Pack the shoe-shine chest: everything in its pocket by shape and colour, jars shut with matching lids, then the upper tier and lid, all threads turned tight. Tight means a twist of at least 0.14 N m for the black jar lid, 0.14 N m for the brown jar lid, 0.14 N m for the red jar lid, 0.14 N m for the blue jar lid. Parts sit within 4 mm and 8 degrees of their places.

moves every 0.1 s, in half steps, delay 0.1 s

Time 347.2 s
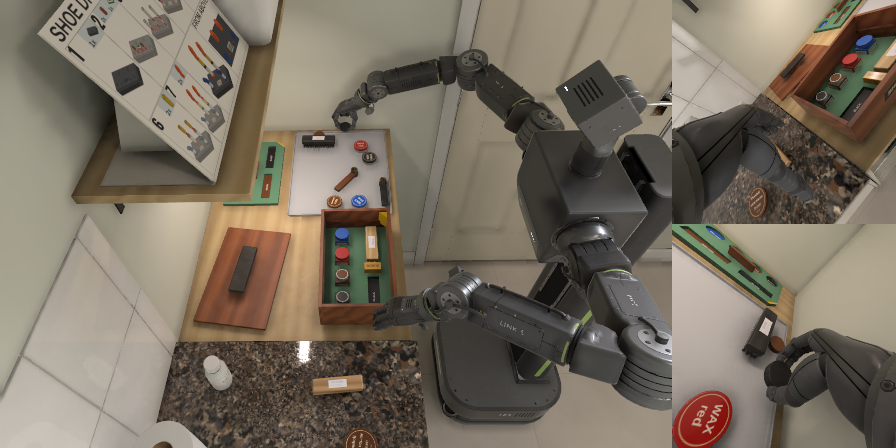C551 R500752573495600501403495523033t512516604i520561605m505563605r492534552l483533547e598695560 L528724368500600500597500474081t513510603i518411604m503410605r489410602l476412586e611663319

R500420403500478500500
R499456370499470498500t501518496i498490498r500500498l500500498
R500482347499464498500
R500492339499462498500
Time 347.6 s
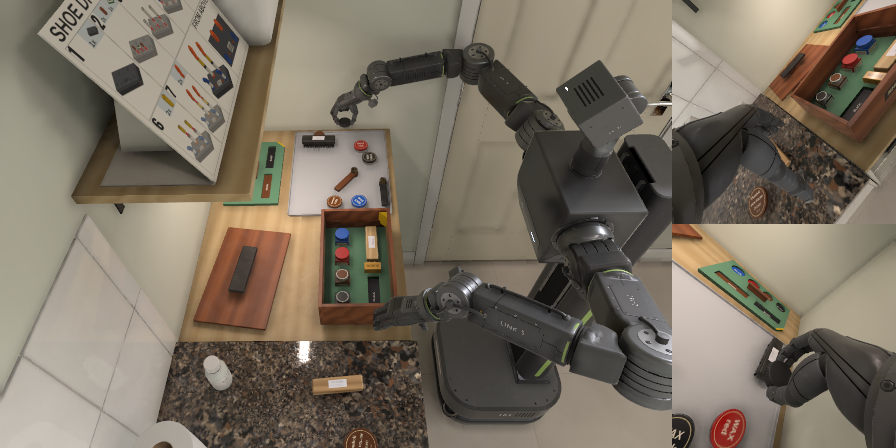C551 R499739557495600501401495511033t512516604i520561605m505563605r492533550l482533545e600690561 L528724368500600500597500474081t513510603i518411604m503410605r489410602l476412586e611663319

R501498337499462498500t502518496r500501498l500501499e466484482
R501500335499462498500e461480477
R501500335498462499500e451482471
R501500335498462499500e443484465
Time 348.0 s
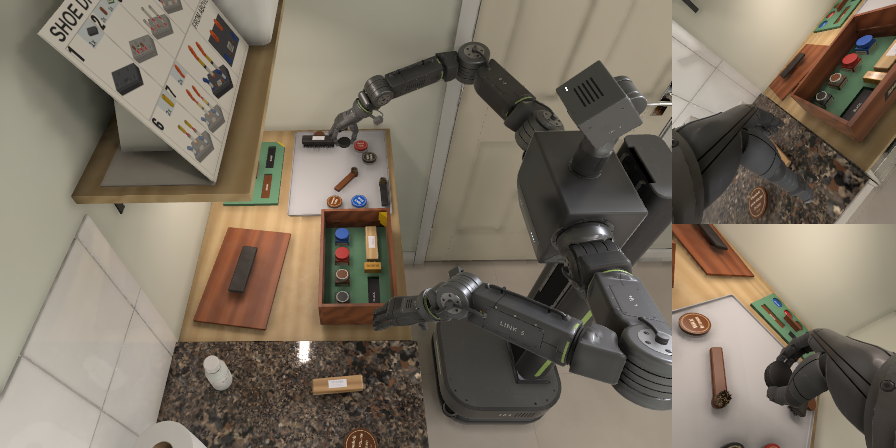C551 R499739530496600501401496489033t512516604i520561605m505563605r492534548l482534544e595688559 L528724368500600500597500474081t513510603i518411604m503410605r489410602l476412586e611663319

R501500335498462501500e440484460
R499500337498462501500e434482451
R499500337498462501500
R501500337498462499500
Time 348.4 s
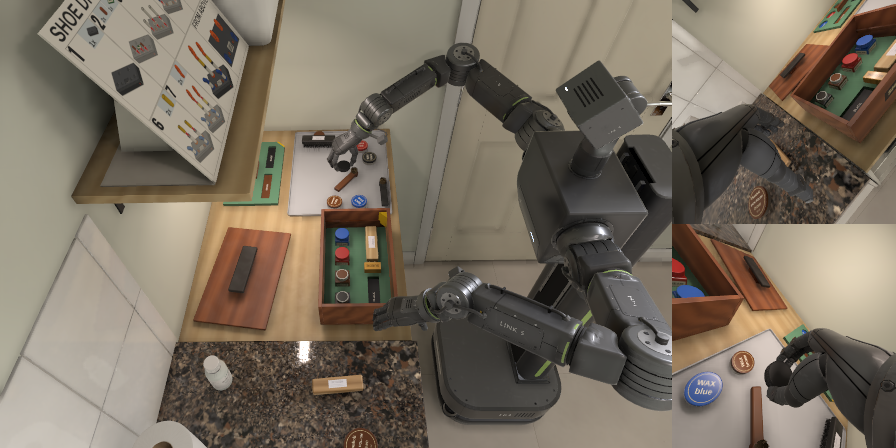C551 R498739503496600499405496468033t512516604i520561605m505563605r492534548l482534544e586685552 L528724368500600500597500474081t513510603i518411604m503410605r489410602l476412586e611663319

R501500337498462501500
R501500337498462501500e426494422
R500500339498462501500e428492413
R500498339498462501500
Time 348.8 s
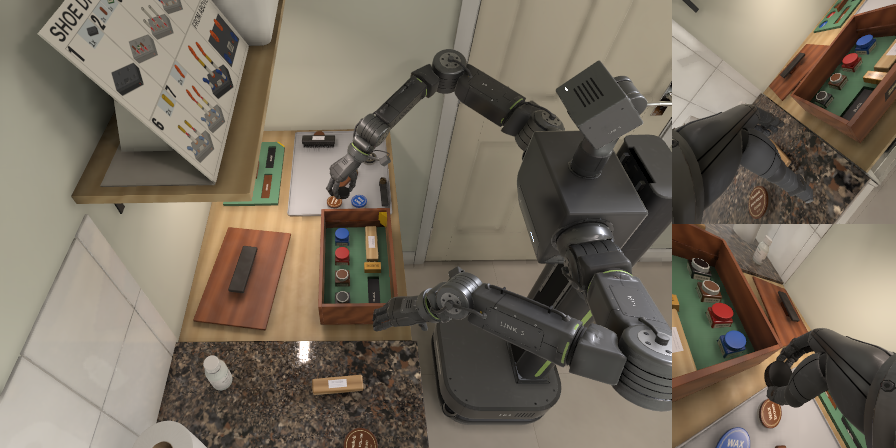C551 R498739475497600498415496448033t512516604i520561605m505563605r492534548l482534544e574683542 L528724368500600500597500474081t513510603i518411604m503410605r489410602l476412586e611663319

R500498339498462501500
R500498339498462501500
R500500339498462501500e441518385
R500500339499462502500e448520377
